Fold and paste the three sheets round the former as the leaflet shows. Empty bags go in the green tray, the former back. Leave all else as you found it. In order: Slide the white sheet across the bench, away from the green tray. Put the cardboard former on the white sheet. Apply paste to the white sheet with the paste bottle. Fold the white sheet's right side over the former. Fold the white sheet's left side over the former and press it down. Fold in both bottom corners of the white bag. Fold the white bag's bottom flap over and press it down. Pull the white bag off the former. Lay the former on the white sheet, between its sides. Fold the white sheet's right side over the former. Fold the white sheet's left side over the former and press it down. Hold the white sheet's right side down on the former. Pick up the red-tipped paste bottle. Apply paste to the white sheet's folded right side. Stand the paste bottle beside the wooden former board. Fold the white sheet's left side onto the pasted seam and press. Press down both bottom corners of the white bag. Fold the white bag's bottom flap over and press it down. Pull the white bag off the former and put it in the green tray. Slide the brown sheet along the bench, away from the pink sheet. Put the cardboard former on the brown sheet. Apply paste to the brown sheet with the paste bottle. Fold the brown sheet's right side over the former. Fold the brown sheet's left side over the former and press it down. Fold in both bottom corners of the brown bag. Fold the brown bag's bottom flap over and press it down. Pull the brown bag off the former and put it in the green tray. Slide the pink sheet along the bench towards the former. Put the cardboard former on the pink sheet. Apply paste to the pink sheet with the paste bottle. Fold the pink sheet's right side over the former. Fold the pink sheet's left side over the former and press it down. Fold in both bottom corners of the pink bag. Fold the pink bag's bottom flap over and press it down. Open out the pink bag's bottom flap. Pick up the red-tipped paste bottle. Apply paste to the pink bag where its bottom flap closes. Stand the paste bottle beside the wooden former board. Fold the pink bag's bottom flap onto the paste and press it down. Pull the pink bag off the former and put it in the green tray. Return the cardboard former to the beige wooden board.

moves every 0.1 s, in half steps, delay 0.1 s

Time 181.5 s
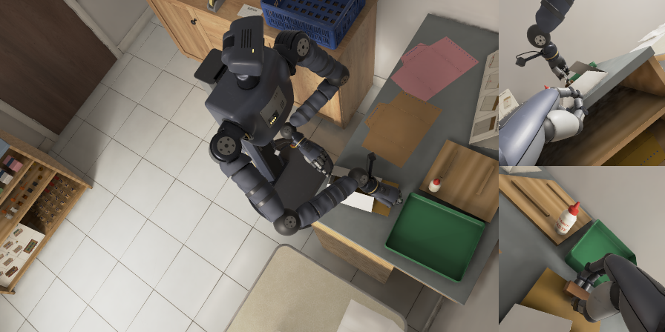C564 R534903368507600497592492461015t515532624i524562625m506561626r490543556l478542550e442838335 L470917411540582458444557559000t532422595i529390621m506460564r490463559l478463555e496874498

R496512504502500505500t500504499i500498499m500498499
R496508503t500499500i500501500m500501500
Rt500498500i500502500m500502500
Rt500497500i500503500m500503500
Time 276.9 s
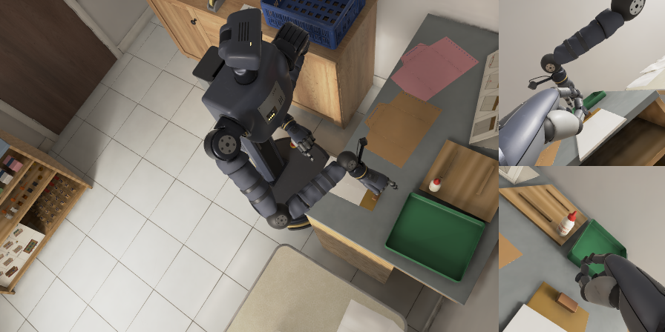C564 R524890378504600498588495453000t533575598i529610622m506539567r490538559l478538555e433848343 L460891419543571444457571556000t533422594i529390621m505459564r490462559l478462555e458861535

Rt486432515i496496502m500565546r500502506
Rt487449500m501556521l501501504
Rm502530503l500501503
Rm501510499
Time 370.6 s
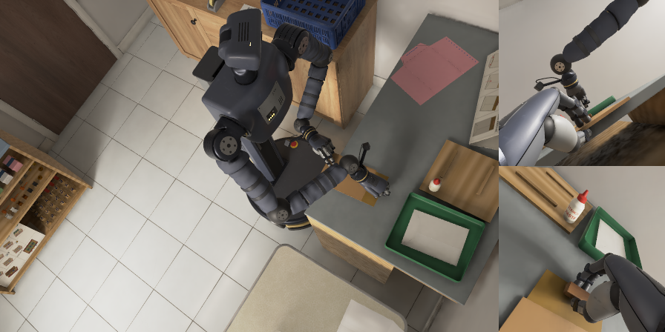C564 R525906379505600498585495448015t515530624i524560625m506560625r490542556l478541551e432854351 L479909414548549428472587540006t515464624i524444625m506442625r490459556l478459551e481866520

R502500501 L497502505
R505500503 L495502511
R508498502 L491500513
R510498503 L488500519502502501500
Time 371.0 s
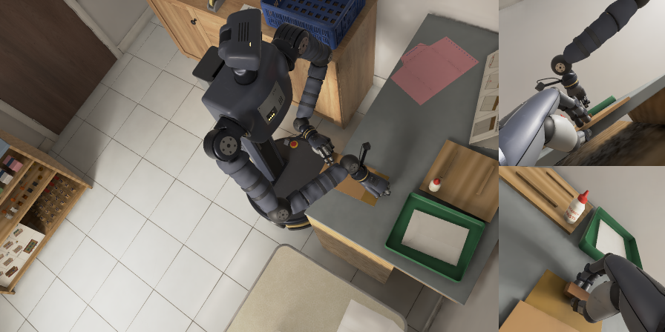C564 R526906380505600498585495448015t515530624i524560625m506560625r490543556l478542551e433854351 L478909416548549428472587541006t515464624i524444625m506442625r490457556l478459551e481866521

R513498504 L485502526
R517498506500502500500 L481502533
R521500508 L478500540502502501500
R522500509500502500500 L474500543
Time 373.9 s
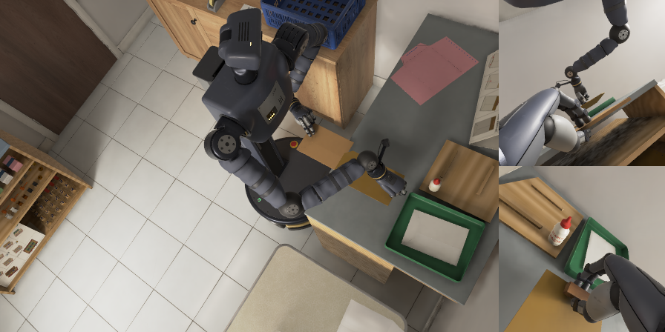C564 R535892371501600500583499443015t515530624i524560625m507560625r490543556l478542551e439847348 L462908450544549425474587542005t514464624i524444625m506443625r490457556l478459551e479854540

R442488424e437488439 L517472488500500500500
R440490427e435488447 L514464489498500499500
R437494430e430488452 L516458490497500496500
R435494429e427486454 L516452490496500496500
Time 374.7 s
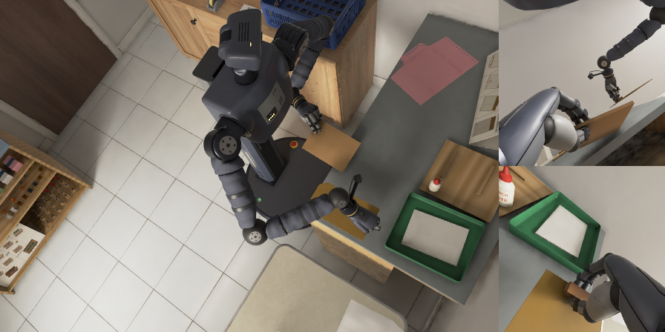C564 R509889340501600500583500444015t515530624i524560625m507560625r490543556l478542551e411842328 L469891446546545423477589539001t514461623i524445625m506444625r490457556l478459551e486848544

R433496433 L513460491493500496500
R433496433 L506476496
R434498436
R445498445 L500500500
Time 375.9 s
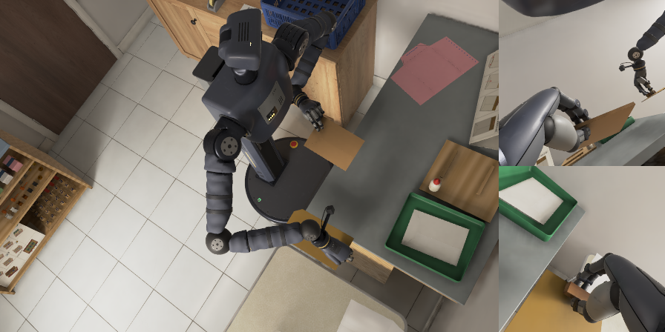C564 R484888316500600500582501443015t515530624i524560625m507560625r490543556l478542551e384829320 L472882444547541421479591535001t514461623i524445625m506444625r490457556l478459551e488845545

L497500501t503486495
hold
hold
hold
L513496473500498500500e509510487
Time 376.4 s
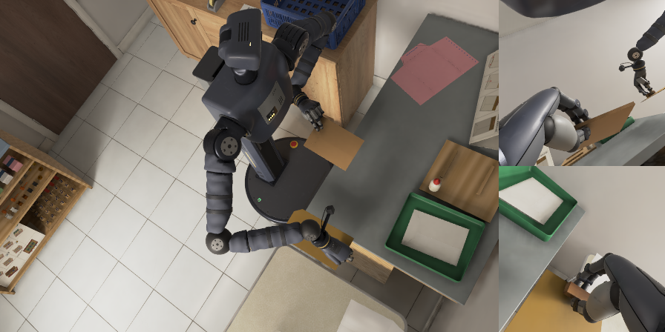C564 R484888316500600500582501443015t515530624i524560625m507560625r490543556l478542551e384829320 L472882444547541421479591535001t515461623i524445625m506444625r490457556l478459551e488846545

L528494445500496500500
R500502500 L538492425500496500500
L542490412500494500500
L545488406500494500500
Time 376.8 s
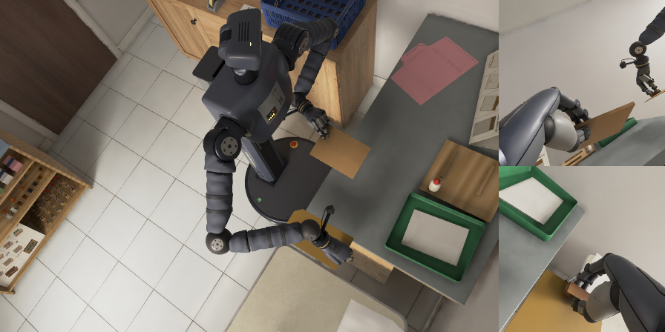C564 R484888316500600500582501443015t515530624i524560625m507560625r490543556l478542551e384829320 L480880428550540423478591534001t515461623i524445625m506444625r490457556l478459551e489852537

L546488404500494500500
L548488405500494500500
L548490405500494500500
L546490404500492500500
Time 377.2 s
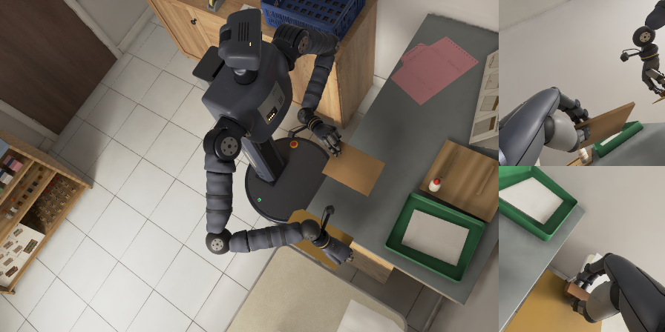C564 R484888316500600500582501443015t515530624i524560625m507560625r490543556l478542551e384829320 L489878410553540425476592533001t515461623i524445625m506444625r490457556l478459551e490859527

L546490404502492501500e505532420
Rt503519494 L546490404502494501500
L546490404500494500500
L548490405500494500500
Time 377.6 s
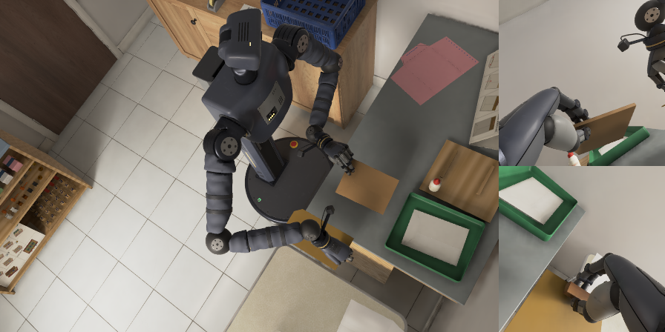C564 R484888316500600500582501443015t516530624i524560625m507560625r490543556l478542551e384829320 L501876386557540429474591531001t515461623i524446625m506445625r490457556l478459551e490868504

L548488405500494500500
L549490406502494501500
L551492412502494501500
L560498425502494501500e518490424
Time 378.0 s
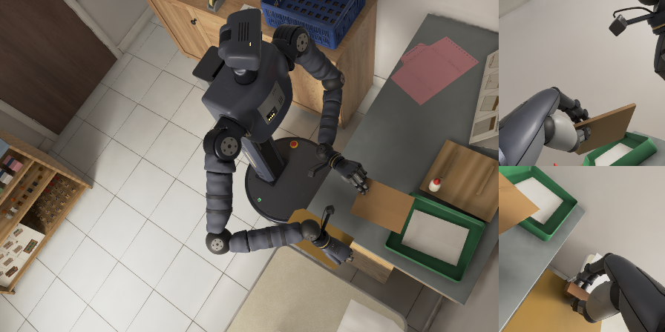C564 R484888316500600500582501443015t516530624i524560625m507560625r490543556l478542551e384829320 L511874367560541431473591530001t515461623i524446625m506445625r490457556l478459551e491869490

L569502438504496502500
L580504453504498504500
L586508463504500504500
L589510466504500504500
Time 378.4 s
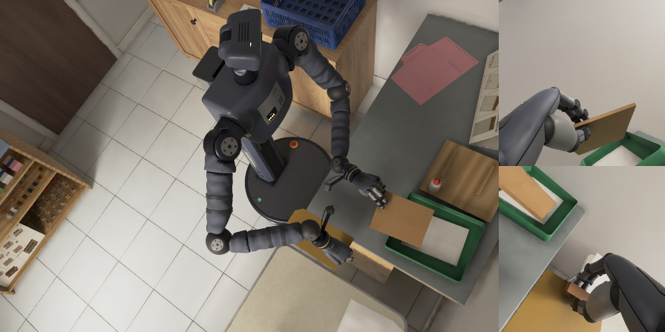C564 R484888316500600500582501443015t516530624i524560625m507560625r490543556l478542551e384829320 L527874354561544433470590532001t515461623i524446625m506445625r490457556l478459551e495866475

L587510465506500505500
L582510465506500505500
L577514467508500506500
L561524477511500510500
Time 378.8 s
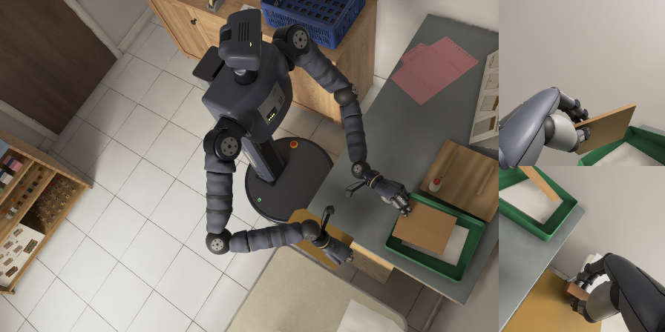C564 R484888316500600500582501443015t516530624i524560625m507560625r490543556l478542551e384829320 L547877345558550436466587536001t515461623i524446625m506445625r490457556l478459551e503859464

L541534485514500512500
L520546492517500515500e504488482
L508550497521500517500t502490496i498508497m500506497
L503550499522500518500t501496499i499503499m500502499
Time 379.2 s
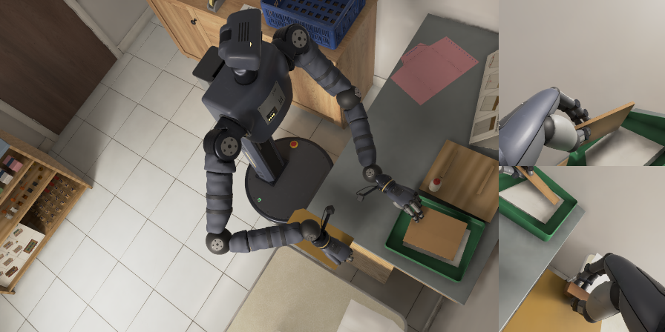C564 R484888316500600500582501443015t516530624i524560625m507560625r490543556l478542551e384829320 L553886343553561441458579545002t515462623i524446625m506445625r490457556l478459551e504856460

L501544498518500518500t500500499i500499500m500499500
L501536498515500514500t500500499i500497500m500497500
L503528499513500511500t500500499i500496500m500496501
L503516499508500506500t500500499i500496500m500496500
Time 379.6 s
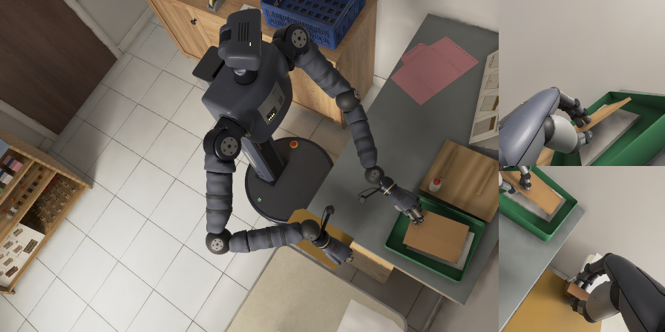C564 R484888316500600500582501443015t516530624i524560625m507560625r490543556l478542551e384829320 L553895343545574450450567554010t515467624i524443625m506442625r490457556l478459551e503856457

L500508500504500504500t500510500i501487500m500487500r500502504l500500503
Lt500520500i501479500m499479500l500501503
Lt500518500i499481500m500484500r500502507l501502506
Lt500508500i499491500m500493500l500501504
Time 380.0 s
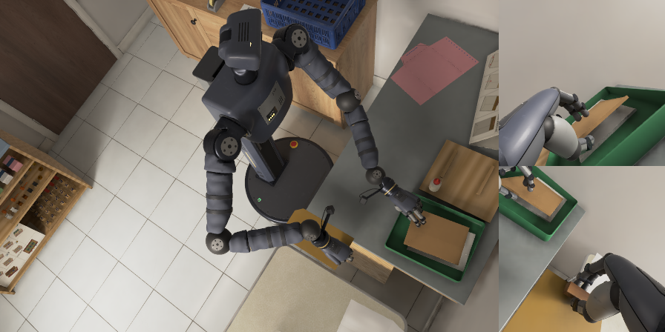C564 R484888316500600500582501443015t516530624i524560625m507560625r490543556l478542551e384829320 L553897343543577452448564556040t515480624i525427625m506425625r490459559l478459554e504855456

Li499499500r500500504l500500503
Lr500500502l500500502
Lr500500502
Lr500500502
Ll501500501
hold
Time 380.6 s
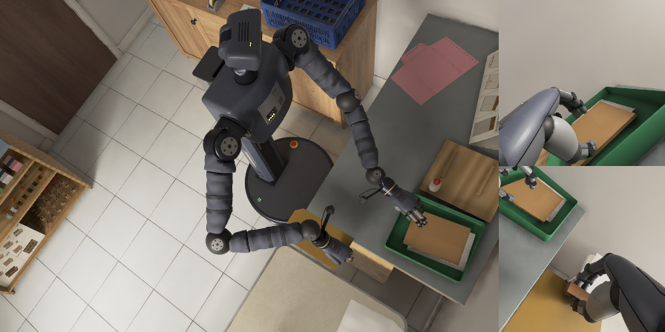C564 R484888316500600500582501443015t516530624i524560625m507560625r490543556l478542551e384829320 L553897343543577452448564556047t515484624i524422625m506422625r490460565l478460558e504855456

L501500503
hold
hold
hold
L498486499
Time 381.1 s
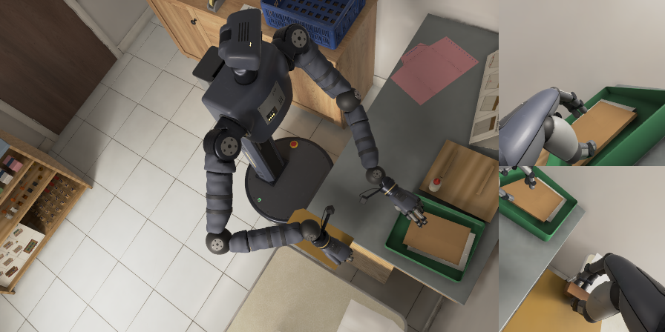C564 R484888316500600500582501443015t516530624i524560625m507560625r490543556l478542551e384829320 L553897344543577452448564556047t515484624i524422625m506422625r490459566l479460559e504855457

L497472501
L496462503
L496458504
L495460502
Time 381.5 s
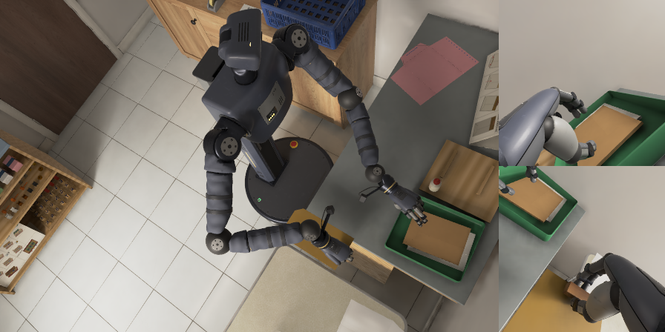C564 R484888316500600500582501443015t516530624i524560625m507560625r490543556l478542551e384829320 L552891344543577452448564556047t515484624i524422625m506422625r490459566l479460559e505855459

L496468503502500501500t500505500i500495500m500495500
L495474511510502507500t500513500i500487500m500487500
L492476521519504516500t500521500i500481500m500479500e545468518
L488476528529506523500t501519500i500477499m500477500e558452518
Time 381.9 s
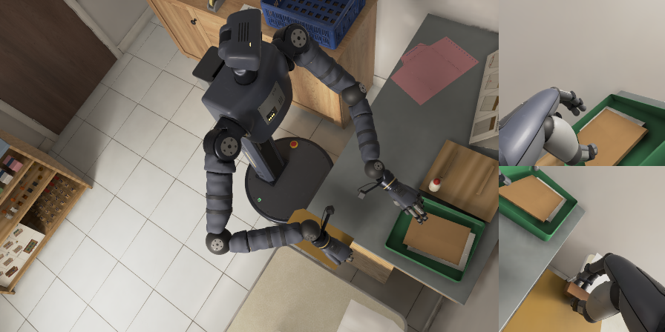C564 R484888316500600500582501443015t516530624i524560625m507560625r490543556l478542551e384829320 L551884346539581456446559560064t515492624i524413625m506414625r490459566l479460559e509853461

L486474533537508530500t500516499m500484500
L482474536538508530500
L483474538538508530500t500504499
L490478546533508528500
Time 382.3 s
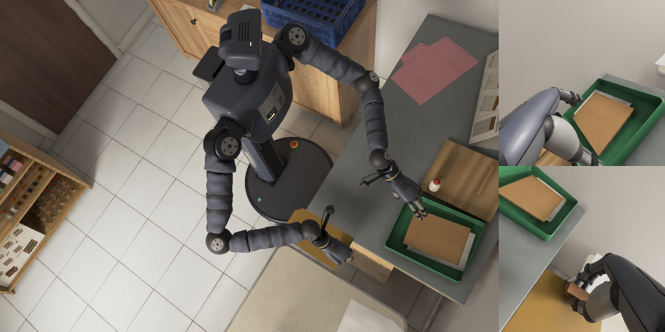C564 R484888316500600500582501443015t516530624i524560625m507560625r490543556l478542551e384829320 L546879355516597481440525576096t515512623i524394624m506394625r490459566l479460559e523839464

L502484559525506521500
L519492574516504513500
L532496588
L537500595503500504500e522488589
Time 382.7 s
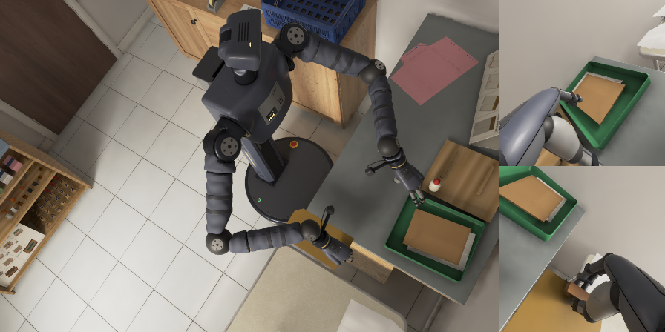C564 R484888316500600500582501443015t516530624i524560625m507560625r490543556l478542551e384829320 L548876369506600493441509580096t515512623i524394624m506394625r490459566l479460559e528835471

L537502597
L537502595
L537502595502502501500
L537502595
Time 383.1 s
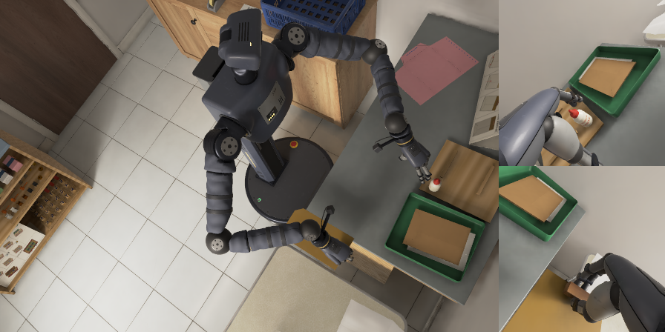C564 R484888316500600500582501443015t516530624i524560625m507560625r490543556l478542551e384829320 L556877390504600494441508580096t515512623i524394624m506394625r490459566l479460559e531833491

L537502595
L537502595501500503500
L537500595e492464579
L537502595502502501500
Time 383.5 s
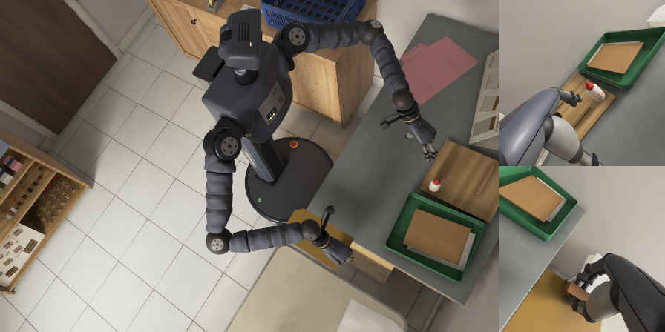C564 R484888316500600500582501443015t516530624i524560625m507560625r490543556l478542551e384829320 L564877411504600494442507581096t515512623i524394624m506394625r490459566l479460559e530829510

L537504595
L537506597
L537506595502500501500
L537512595
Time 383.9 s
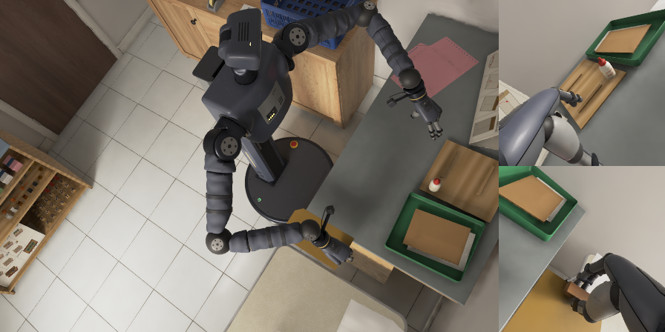C564 R484888316500600500582501443015t516530624i524560625m507560625r490543556l478542551e384829320 L572878433503600495442506582096t515512623i524394624m506394625r490459566l479460559e526821526

Rt501519494 L537514595502502501500
L537516595
L538514593
L537514595502500501500
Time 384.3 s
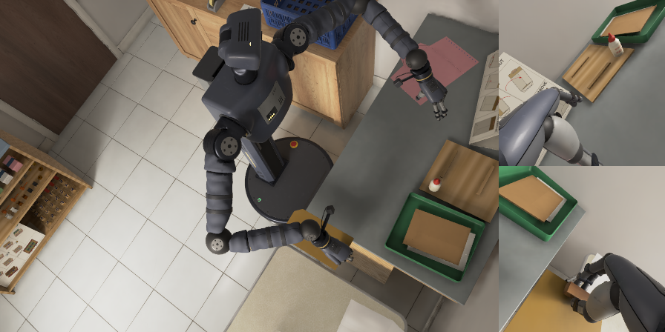C564 R484888316500600500582501443015t515530624i524560625m507560625r490543556l478542551e384829320 L580881454503600496443505582096t515512623i524394624m506394625r490459566l479460559e521815537

L536516594
L536518594
L537516595502502501500
L537516595
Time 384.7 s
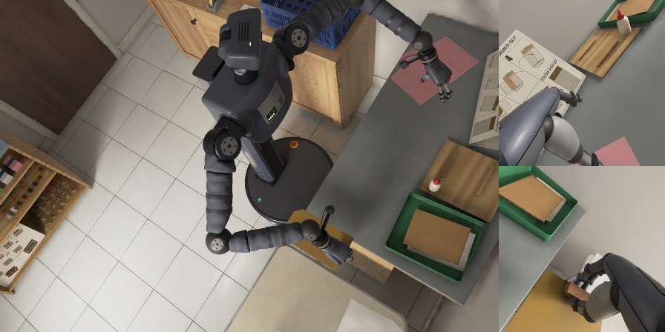C564 R484888316500600500582501443015t515530624i524560625m507560625r490543556l478542551e384829320 L589885478502600497444503582096t515512623i524394624m506394625r490459566l479460559e517811544

L536516594
L535516591502502501500
L536516589
L530514578e507510490
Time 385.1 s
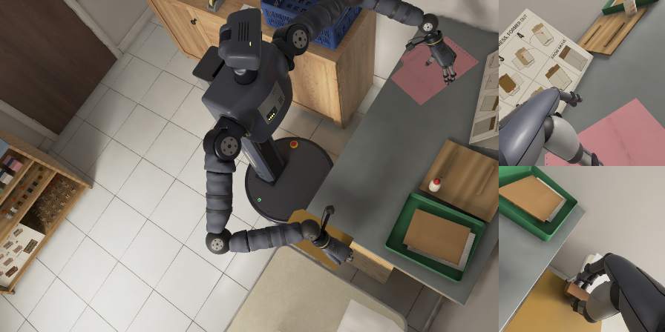C564 R484888316500600500582501443015t515530624i524560625m507560625r490543556l478542551e384829320 L597889498501600497444503583096t515512623i524394624m506394625r490459566l479460559e516813544

L522510563
L512504533
L502502510502500501500
hold
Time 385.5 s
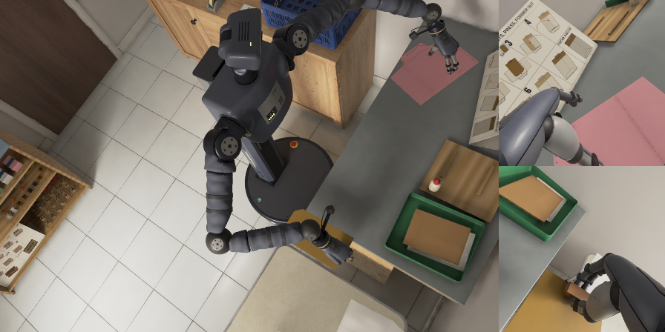C564 R484888316500600500582501443015t515530624i524560625m507560625r490543556l478542551e384829320 L600890507501600498445502583096t515512623i524394624m506394625r490459566l479460559e517814542

hold
L500526500
L500554500
L500566500
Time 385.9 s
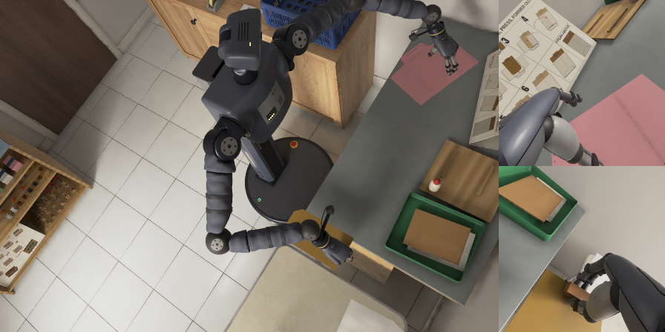C564 R484888316500600500582501443015t515530624i524560625m507560625r490543556l478542551e384829320 L600894507501600498445502583096t515512623i524394624m506394625r490459566l479460559e517815542

L500562500
L498552499
L498538499
L496524496
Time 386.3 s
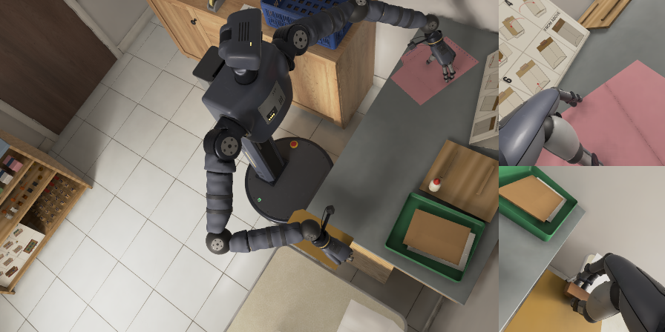C564 R484888316500600500582501443015t515530624i524560625m507560625r490543556l478542551e384829320 L600907507501600498445502583096t515512623i524394624m506394625r490459566l479460559e519824536

L491516491
L475512474502498501500
L456512453501496503500
L442512437501494503500e487468536
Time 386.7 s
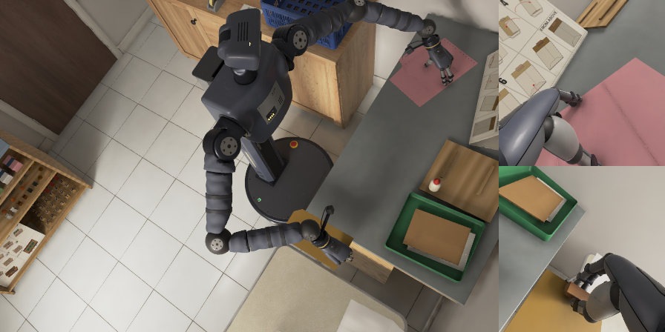C564 R484888316500600500582500443015t515530624i524560625m507560625r490543556l478542551e384829320 L596908501502600498443503582096t513513623i524394624m505393625r490459566l479460559e516823539

L431510427501494503500t503499501m502500501
L425510422501494503500
L426510425500492504500t504499501
L434510431500494504500m502501501
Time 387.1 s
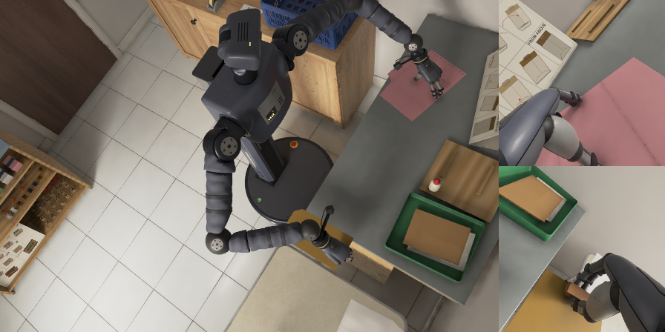C564 R484888316500600500582501443015t515530624i524560625m507560625r490543556l478542551e384829320 L582908486502600499438503578096t513513623i524394624m505392625r490459566l479460559e515815544

L441512439500496504500t504499501m503502501
L442512442500496504500t504499501
L438512440500496504500
L437512439500494504500
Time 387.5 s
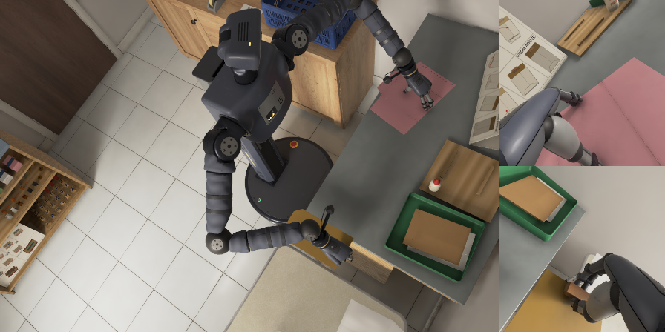C564 R484888316500600500582500443015t515530624i524560625m507560625r490543556l478542551e384829320 L573908475502600498435503576096t515513623i524394624m506393625r490459566l479460559e516814544

Rt503519494m499492498 L432512435500494504500t504498501
L427512427501492503500m502503501
L426510425501492503500
L426510425501492503500
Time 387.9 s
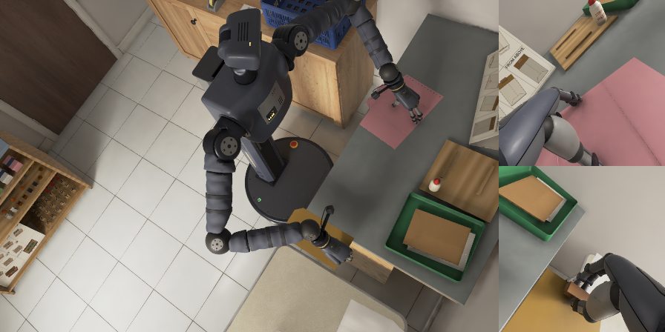C564 R484888316500600500582500443015t516530624i524560625m506560626r490543556l478542551e384829320 L557908458503600498430503571096t515513623i524394624m507393625r490459566l479460559e513823542

L426510425501492503500m501503500
L426510425500492504500
L427510423500492504500
L427510423501494503500t503497501m501503501
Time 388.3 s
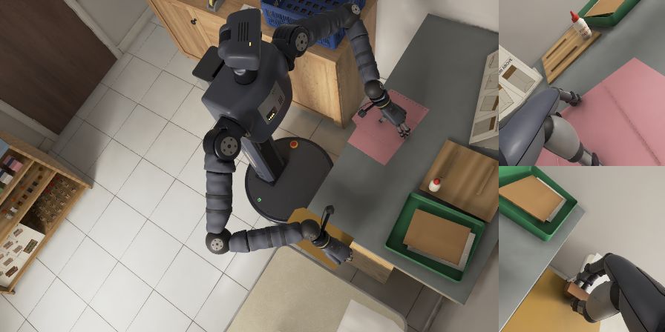C564 R484888316500600500582500443015t516530624i524560625m506560626r490543556l478542551e384829320 L543908442502600498426503567096t515513623i524394624m506393625r490459566l479460559e511836535

L426510425501494503500
L428510426501492503500
L426508425501492503500t503497501m502504501
L426508425501492503500
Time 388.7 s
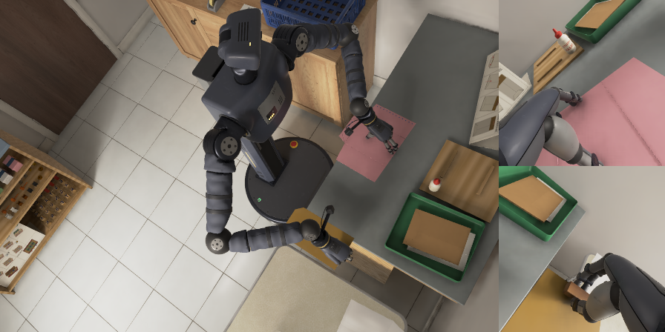C564 R484888316500600500582500443015t516530624i524560625m506560626r490543556l478542551e384829320 L528908426502600498422503562096t515513623i524394624m506392625r490459566l479460559e507850522

L428508426501492503500m501505502
L428508426501492503500m501505502
L435508434501494503500
L445510445501496503500e477530439
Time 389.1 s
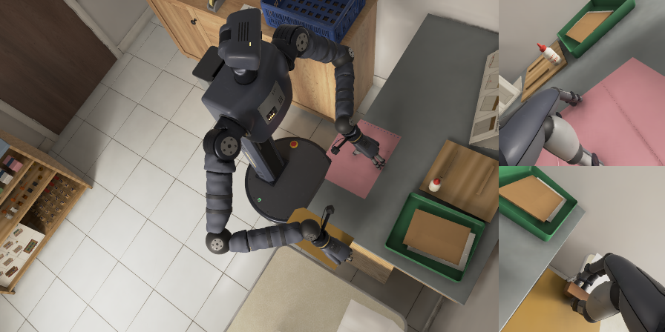C564 R484888316500600500582500443015t516530624i524560625m506560626r490543556l478542551e384829320 L516908411502600498418503558096t516512623i524394624m506392625r490459566l479460559e502860510

L463510466m502506501
L484508487501500503500t501498500
L494508499501500503500
Lm501506501
